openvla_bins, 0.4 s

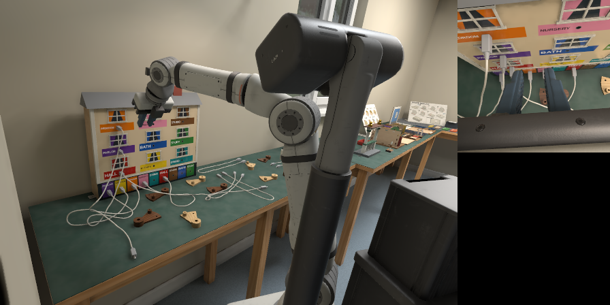R -280 -100 829, -49 54 68, 74 -16 66, 24. Base. Camera 1246, 9 -94 -32

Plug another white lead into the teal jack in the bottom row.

174 145 181 125 128 125 55 128 128 128
